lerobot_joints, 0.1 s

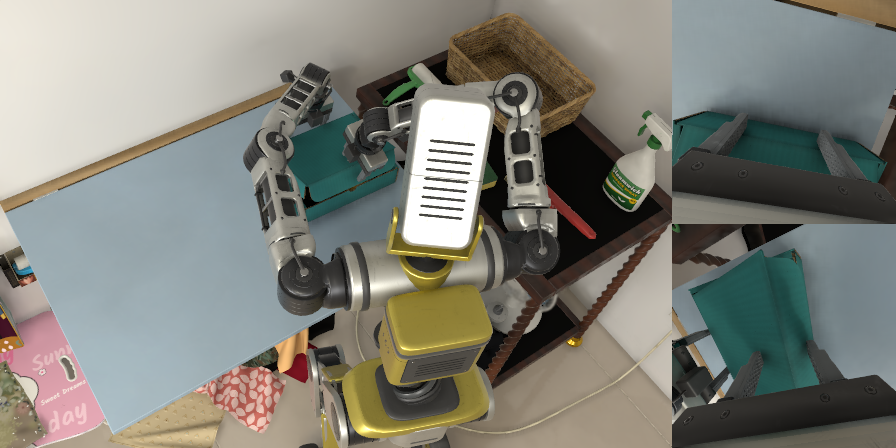R joints 123 8 -122 101 -77 53 156, 445 17 117, 28 10 -95, -90 -31 -30, 61. L joints 96 6 -114 44 -76 73 -125, 623 103 55, 15 5 -99, 33 -94 0, 97. Torso joints 318. Base. Camera -592 379 1460, 54 -17 -82, -21 -98 7
{"right_j1.pos": 122.9, "right_j2.pos": 8.2, "right_j3.pos": -122.1, "right_j4.pos": 101.2, "right_j5.pos": -77.1, "right_j6.pos": 53.1, "right_j7.pos": 156.2, "right_grip.pos": 55, "left_j1.pos": 95.7, "left_j2.pos": 6.2, "left_j3.pos": -114.2, "left_j4.pos": 44.0, "left_j5.pos": -76.5, "left_j6.pos": 72.8, "left_j7.pos": -124.6, "left_grip.pos": 88, "t1.pos": 318.3, "forward.pos": 0.0, "left.pos": 0.0, "turn_left.pos": 0.0}

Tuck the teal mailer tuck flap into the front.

{"right_j1.pos": 122.6, "right_j2.pos": 7.9, "right_j3.pos": -122.4, "right_j4.pos": 100.4, "right_j5.pos": -78.1, "right_j6.pos": 52.4, "right_j7.pos": 156.4, "right_grip.pos": 55, "left_j1.pos": 95.7, "left_j2.pos": 6.2, "left_j3.pos": -114.1, "left_j4.pos": 44.1, "left_j5.pos": -76.4, "left_j6.pos": 72.9, "left_j7.pos": -124.7, "left_grip.pos": 88, "t1.pos": 318.2, "forward.pos": 0.0, "left.pos": 0.0, "turn_left.pos": 0.0}
